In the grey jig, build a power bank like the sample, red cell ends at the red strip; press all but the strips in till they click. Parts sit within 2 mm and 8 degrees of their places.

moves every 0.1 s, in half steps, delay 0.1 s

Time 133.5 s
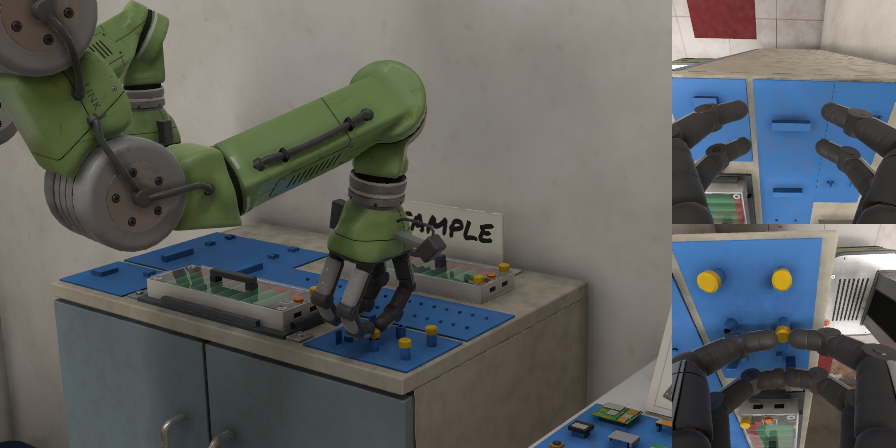C514 R504600530486598511436500423007t518488631i518511631m482506630r482494629e452547476 L430588630500600500564500577059t518538639i518462638m482462639r482537638e391539565

R488456507i500489494m500493496r500507496
R468448523
R442456542t500508495i500487493m500491495r500508495
R422478559500500500500
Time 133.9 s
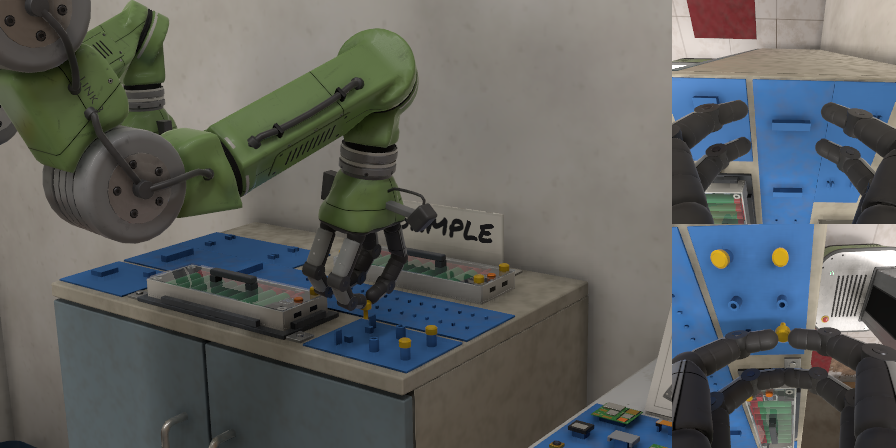C514 R500591532487598511436500423007t518488631i518511631m482506629r482494629e451545475 L430588630500600500564500577059t518538639i518462638m482462639r482537638e391539565

R414496563t500509494i500486492m500490494r500510494
R417502560t500510494i500485491m500489493r500511493
R435510546
R462522528t500511493i500484489m500488492r500512492
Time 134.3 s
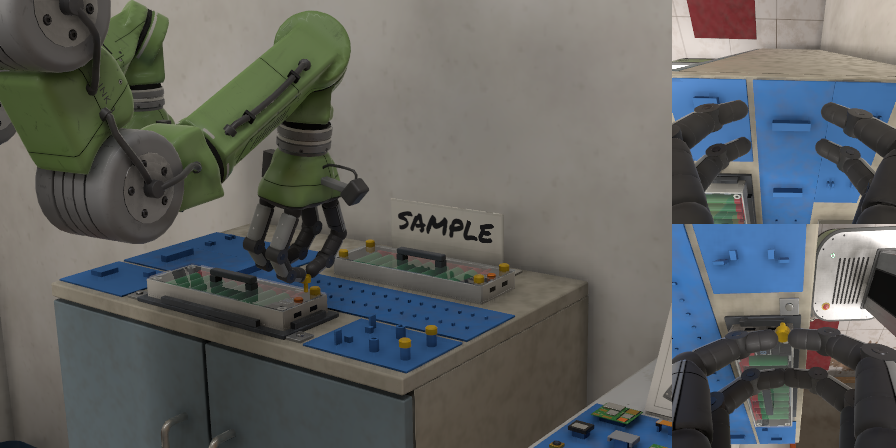C514 R483588545487599511436500423007t518488631i518511631m482506629r482494629e451546475 L430588630500600500564500577059t518538639i518462638m482462639r482537638e391539565

R483522510
R494510501
R499502498
hold
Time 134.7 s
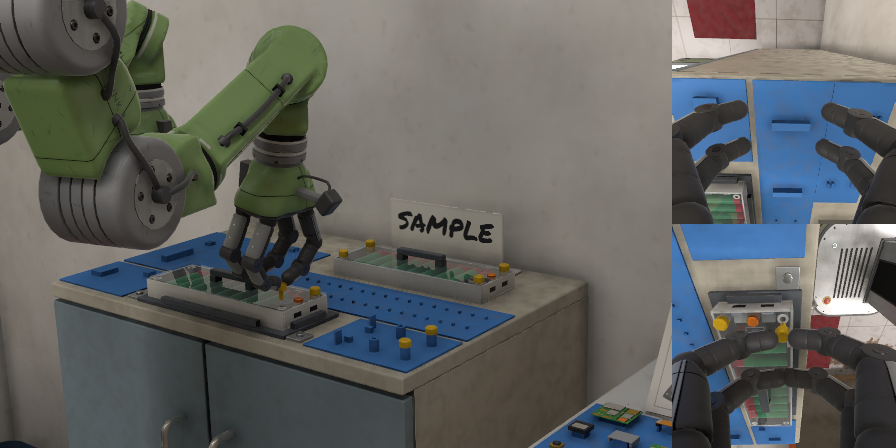C514 R478592549487599511436500423007t518488631i518511631m482506629r482494629e451547475 L430588630500600500564500577059t518538639i518462638m482462639r482537638e391539565

hold
R500502500
R500506500
R499508498
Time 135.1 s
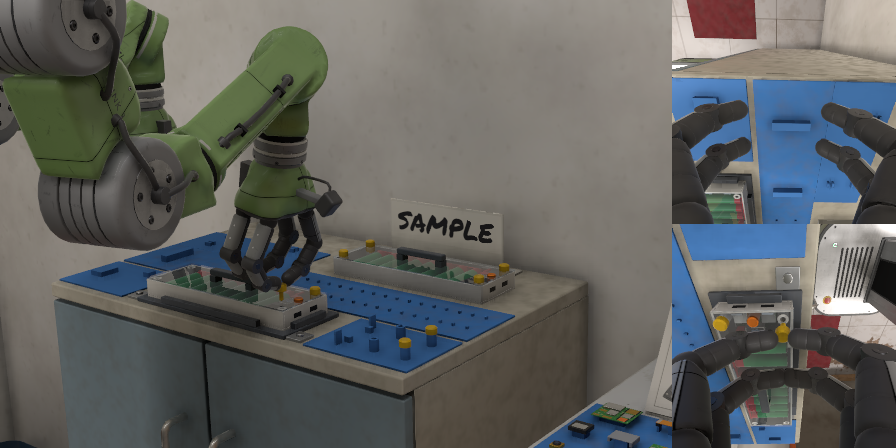C514 R478592549487598511436500423007t518488631i518511631m482506629r482494629e451548475 L430588630500600500564500577059t518538639i518462638m482462639r482537638e391539565

R499508498
R500506498
R500506498
hold
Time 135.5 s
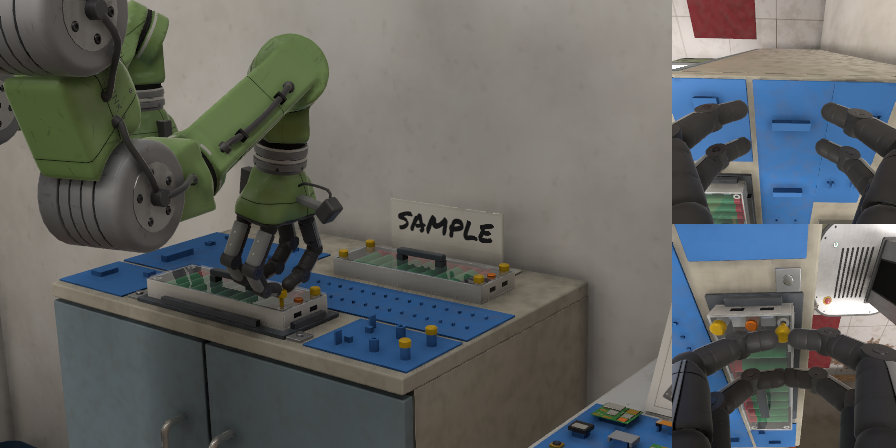C514 R478594549487598511436500423007t518488631i518511631m482506629r482494629e451548475 L430588630500600500564500577059t518538639i518462638m482462639r482537638e391539565

hold
hold
R499504498
R499508498
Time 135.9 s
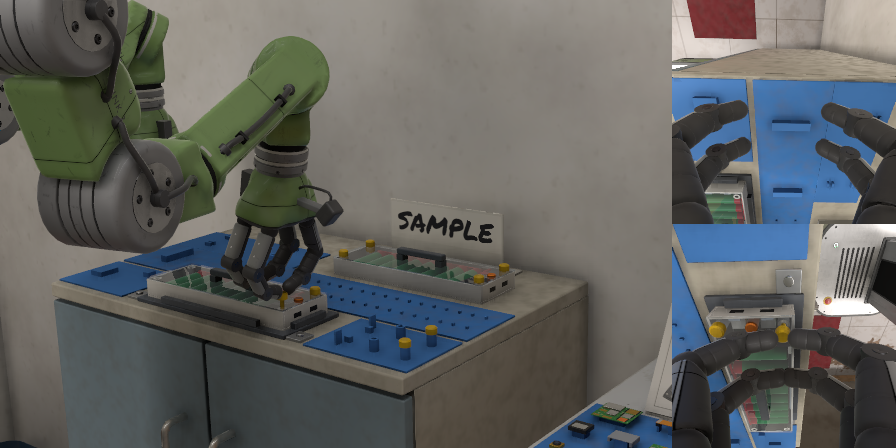C514 R478595549487598511436500423007t518488631i518511631m482506629r482494629e451548475 L430588630500600500564500577059t518538639i518462638m482462639r482537638e391539565

R499510498
R499512498
R499512498
R499514496
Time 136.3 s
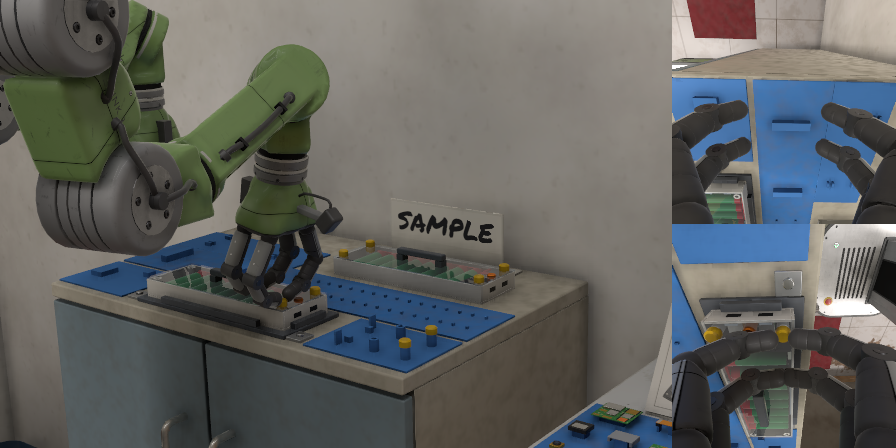C514 R478597549487598511436500423007t518488631i518511631m482506629r482494629e451549474 L430588630500600500564500577059t518538639i518462638m482462639r482537638e391539565

R499518496i499484491
R499520496
hold
hold
R499508496t500508496i500487494m500491494r500509494
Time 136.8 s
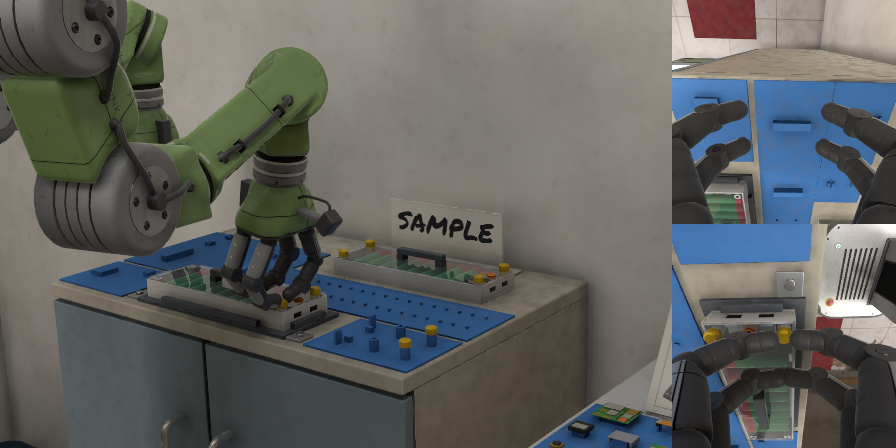C514 R478597549488599512436501423008t518489630i518512629m482506629r482494629e451549474 L430588630500600500564500577059t518538639i518462638m482462639r482537638e391539565

R499500496t500503499i500495499m500497499r500503499
R499496496t500499500i500501500m500501500r500499500
R499490496
R499476498t500498500i500503500m500502500r500498500
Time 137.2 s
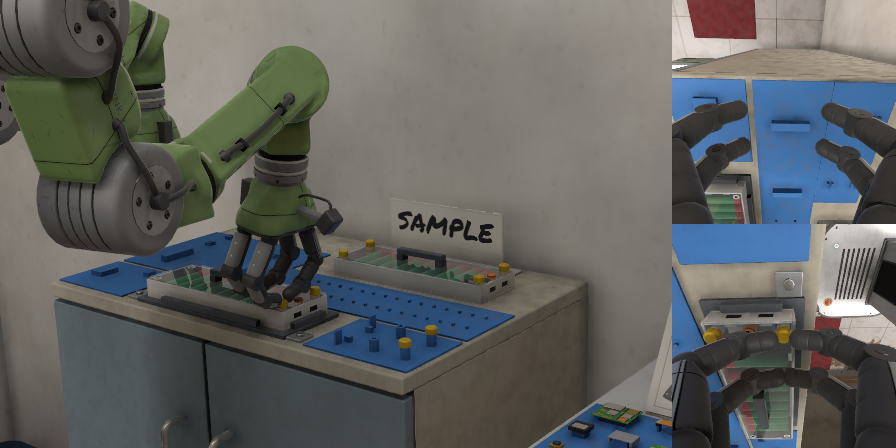C514 R478597549487599511436500423008t518488630i518512630m482507630r482493630e451549474 L430589631500600500564500577059t518538639i518462638m482462639r482537638e391539565

R505464495t500496500i500504500m500505500r500495500
R533468483t500497500i500502500m500507500r500493500
R564478473
R587490464i500500501m500504501r500496501
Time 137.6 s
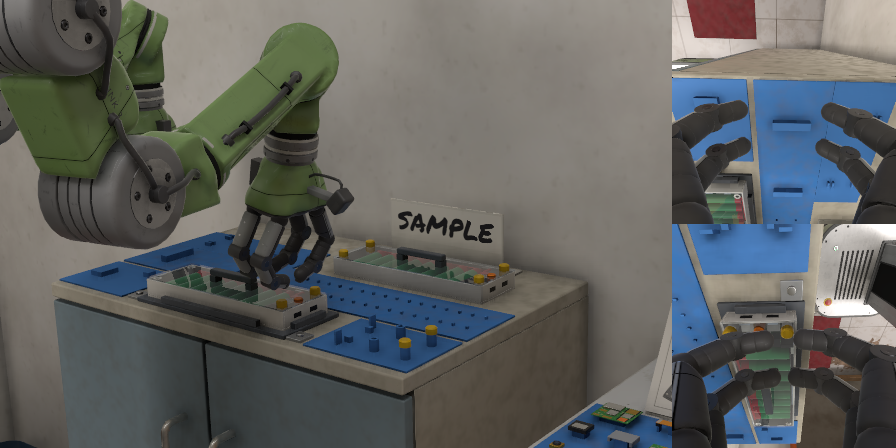C514 R483590547487598512436500423015t518485630i518515630m482512630r482488630e452547475 L430588630500600500564500577059t518538639i518462638m482462639r482537638e391539565

R598496460
R603498457
R601500457
R592504461t501500501
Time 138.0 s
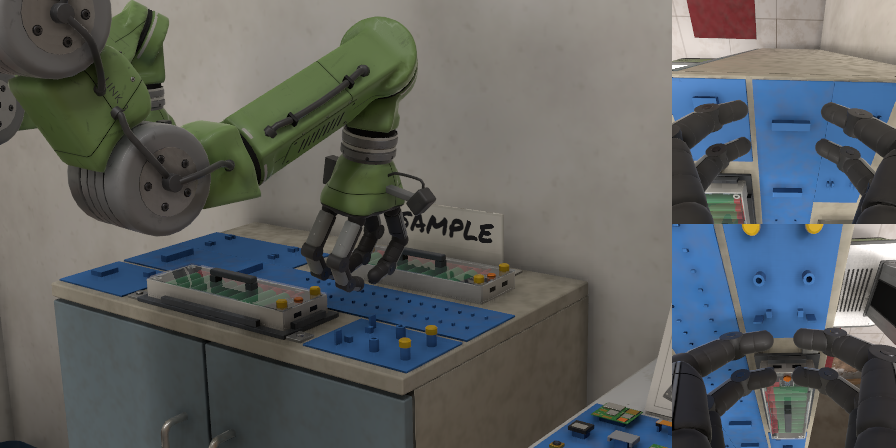C514 R505590538486598512436500423015t518485630i518515631m482514631r482485630e456545480 L430588630500600500564500577059t518538639i518462638m482462639r482537638e391539565

R580510466
R551520477
R523526491
R505518497
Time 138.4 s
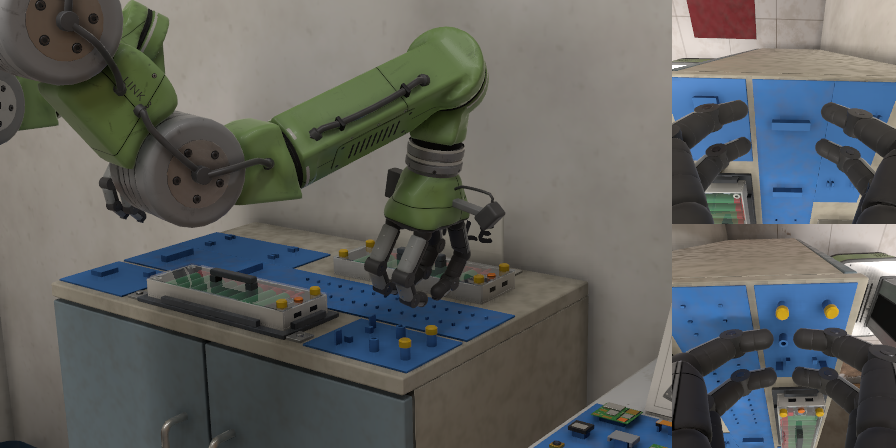C514 R519593532486598512436500423015t519485631i518515631m482514631r482485630e464544484 L430588630500600500564500577059t518538639i518462638m482462639r482537638e391539565

R499506498
hold
hold
hold
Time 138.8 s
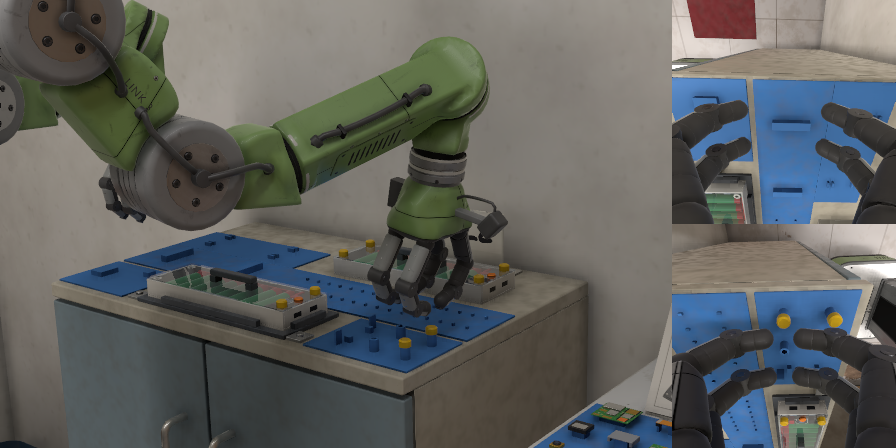C514 R519595532486598511436500423015t519485631i518515631m482514631r482485630e464545484 L430588630500600500564500577059t518538639i518462638m482462639r482537638e391539565

R498508500
R498516500
R498520500
R499518498
